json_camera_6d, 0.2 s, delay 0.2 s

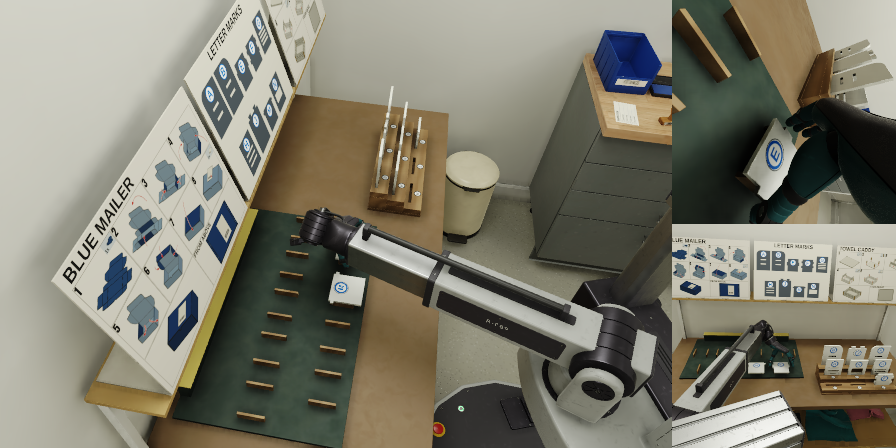R 36 62 1418, 39 66 64, 17 -73 66, 93, tips 15 -14 120, 21 105 118, 4 109 121, -12 108 118, -28 102 98. Base. Camera 1139, 3 -67 -75
{"arm": {"position": [0.036, 0.062, 1.418], "rotation": [-0.906, 0.151, 0.396, 0.167, -0.732, 0.661], "gripper": 0.093, "thumb": [0.015, -0.014, 0.120], "index": [0.021, 0.105, 0.118], "middle": [0.004, 0.109, 0.121], "ring": [-0.012, 0.108, 0.118], "little": [-0.028, 0.102, 0.098]}, "base": [0.000, 0.000, 0.000]}

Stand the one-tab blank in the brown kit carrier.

{"arm": {"position": [0.036, 0.067, 1.424], "rotation": [-0.907, 0.150, 0.395, 0.167, -0.732, 0.661], "gripper": 0.093, "thumb": [0.015, -0.013, 0.120], "index": [0.021, 0.104, 0.119], "middle": [0.004, 0.097, 0.123], "ring": [-0.012, 0.097, 0.119], "little": [-0.028, 0.096, 0.102]}, "base": [0.000, 0.000, 0.000]}
